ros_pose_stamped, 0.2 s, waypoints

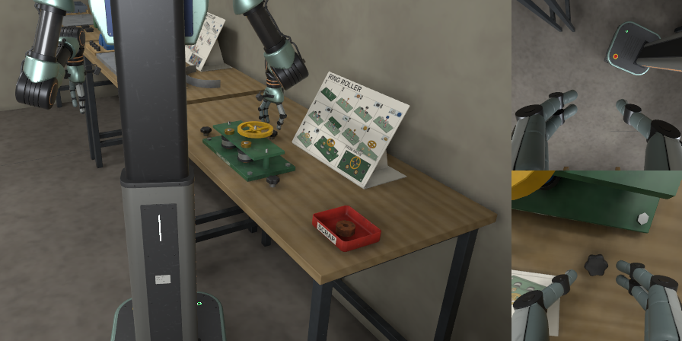R 372 -421 926, 0 1 -100, 82 57 0, 56, tips 0 -37 146, 12 36 147, -12 36 147. L 284 271 1041, 0 0 -100, -95 -33 0, 55, tips 0 37 145, 12 -35 147, -12 -36 147. Base. Camera -1536 -79 1687, 88 -13 -45, -13 -99 3
right_pose: {position: {x: 0.3724, y: -0.4207, z: 0.9259}, orientation: {x: -0.465, y: -0.885, z: -0.003, w: 0.002}}
right_gripper: {position: 0.0558}
right_thumb: {thumb_x: 0.0000, thumb_y: -0.0372, thumb_z: 0.1456}
right_index: {index_x: 0.0115, index_y: 0.0357, index_z: 0.1468}
right_middle: {middle_x: -0.0115, middle_y: 0.0357, middle_z: 0.1470}
left_pose: {position: {x: 0.2839, y: 0.2711, z: 1.0409}, orientation: {x: -0.814, y: 0.580, z: -0.001, w: 0.001}}
left_gripper: {position: 0.0554}
left_thumb: {thumb_x: 0.0000, thumb_y: 0.0367, thumb_z: 0.1453}
left_index: {index_x: 0.0115, index_y: -0.0355, index_z: 0.1467}
left_middle: {middle_x: -0.0115, middle_y: -0.0360, middle_z: 0.1466}
base: {forward: 0.0000, left: 0.0000, turn_left: 0.000}

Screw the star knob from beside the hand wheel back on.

right_pose: {position: {x: 0.3720, y: -0.4215, z: 0.9103}, orientation: {x: -0.465, y: -0.885, z: -0.003, w: 0.002}}
right_gripper: {position: 0.0568}
right_thumb: {thumb_x: 0.0000, thumb_y: -0.0369, thumb_z: 0.1456}
right_index: {index_x: 0.0115, index_y: 0.0358, index_z: 0.1469}
right_middle: {middle_x: -0.0115, middle_y: 0.0360, middle_z: 0.1470}
left_pose: {position: {x: 0.2831, y: 0.2714, z: 1.0411}, orientation: {x: -0.814, y: 0.580, z: -0.001, w: 0.001}}
left_gripper: {position: 0.0563}
left_thumb: {thumb_x: 0.0000, thumb_y: 0.0376, thumb_z: 0.1453}
left_index: {index_x: 0.0115, index_y: -0.0364, index_z: 0.1467}
left_middle: {middle_x: -0.0115, middle_y: -0.0363, middle_z: 0.1466}
base: {forward: 0.0000, left: 0.0001, turn_left: 0.000}
